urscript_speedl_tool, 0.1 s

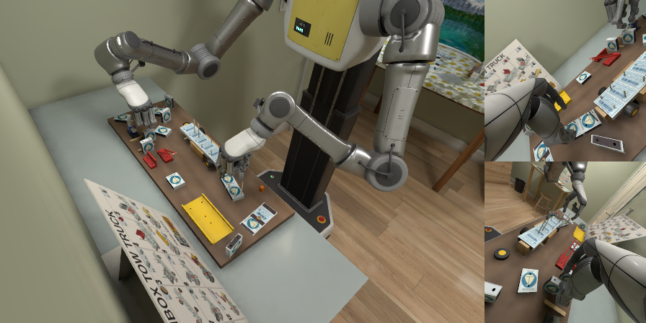R -274 595 749, 3 100 -3, 66 -4 -75, 9, tips 17 33 122, 18 69 124, 7 47 80, -11 43 71. L 15 590 554, -2 100 -1, 88 2 47, 29, tips 13 -19 134, 16 -82 136, 7 -47 81, -11 -43 72. Base. Camera 1535, 5 70 71, 100 -7 0

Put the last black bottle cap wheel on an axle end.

speedl(in_tool([0.000, 0.000, 0.000, 0.00, 0.00, 0.00]), a=5) # right
rq_move(233) # right
set_thumb([0.000, 0.000, 0.000]) # right
set_index([0.000, 0.000, 0.000]) # right
set_middle([0.000, 0.000, 0.000]) # right
set_ring([0.000, 0.000, 0.000]) # right
speedl(in_tool([0.000, 0.000, 0.000, 0.00, 0.00, 0.00]), a=5) # left
rq_move(184) # left
set_thumb([0.000, 0.000, 0.000]) # left
set_index([0.000, 0.000, 0.000]) # left
set_middle([0.000, 0.000, 0.000]) # left
set_ring([0.000, 0.000, 0.000]) # left
set_base([0.000, 0.000, 0.00])
